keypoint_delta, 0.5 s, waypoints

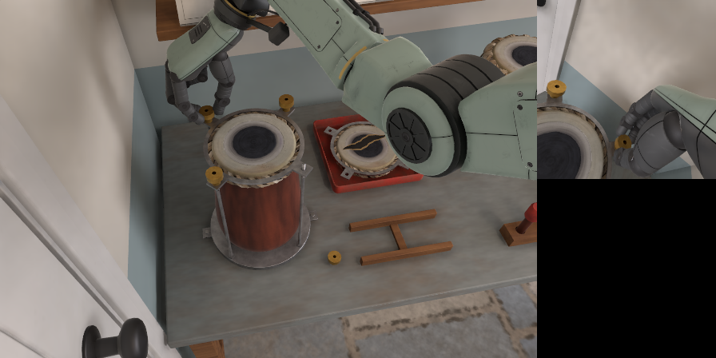R -123 507 546, 1 100 -1, -96 0 -26, 16, tips 19 37 148, 32 73 150, 8 73 149, -13 48 75. Base. Camera 795, -2 79 61, 100 3 0

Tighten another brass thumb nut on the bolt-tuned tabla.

R501499498484500483514500519t505527491i497486495m500488495r500501496 B500500500
